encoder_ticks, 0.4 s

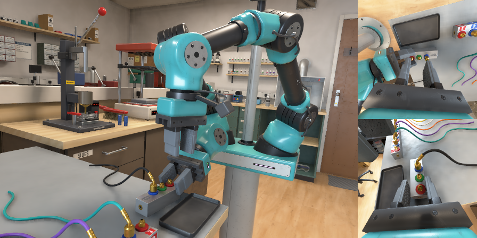R joints -15 58 112 -148 61 -27, 719 9 38, 91 -10 -40, -11 -99 0, 35. L joints -21 55 68 -21 66 -81, 747 39 134, 1 0 -100, 93 -38 1, 30. Camera 1176 273 268, -86 -48 -15, -50 87 6
1876,2703,3318,365,2737,1739,35,1805,2677,2820,1812,2793,1129,30

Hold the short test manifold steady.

1874,2701,3327,387,2752,1741,0,1799,2687,2806,1814,2798,1133,30
